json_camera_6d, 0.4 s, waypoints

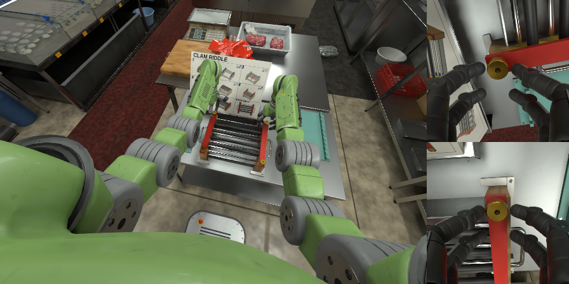R 281 -92 825, 0 50 87, 96 23 -13, 29, tips 18 -23 147, 18 23 146, -18 23 147, -18 -23 147. L -11 -174 871, 0 50 87, -46 77 -44, 30, tips 18 23 146, 18 -23 147, -18 -23 147, -18 23 146. Base. Head 13 60. Camera 792, 0 -50 -87
{"right": {"position": [0.281, -0.092, 0.825], "rotation": [0.263, -0.835, 0.483, 0.965, 0.227, -0.133], "gripper": 0.029, "thumb": [0.018, -0.023, 0.147], "index": [0.018, 0.023, 0.146], "middle": [-0.018, 0.023, 0.147], "ring": [-0.018, -0.023, 0.147]}, "left": {"position": [-0.011, -0.174, 0.871], "rotation": [0.887, 0.401, -0.231, -0.463, 0.770, -0.440], "gripper": 0.030, "thumb": [0.018, 0.023, 0.146], "index": [0.018, -0.023, 0.147], "middle": [-0.018, -0.023, 0.147], "ring": [-0.018, 0.023, 0.146]}, "base": [0.000, 0.000, 0.000], "head": [0.228, 1.045]}

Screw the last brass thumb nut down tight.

{"right": {"position": [0.287, -0.092, 0.825], "rotation": [-0.070, -0.862, 0.502, 0.998, -0.061, 0.035], "gripper": 0.029, "thumb": [0.018, -0.022, 0.147], "index": [0.018, 0.023, 0.146], "middle": [-0.018, 0.023, 0.147], "ring": [-0.018, -0.022, 0.147]}, "left": {"position": [-0.013, -0.169, 0.869], "rotation": [0.990, 0.124, -0.072, -0.143, 0.858, -0.493], "gripper": 0.030, "thumb": [0.018, 0.023, 0.147], "index": [0.018, -0.024, 0.146], "middle": [-0.018, -0.023, 0.146], "ring": [-0.018, 0.023, 0.146]}, "base": [0.000, 0.000, -0.001], "head": [0.226, 1.042]}
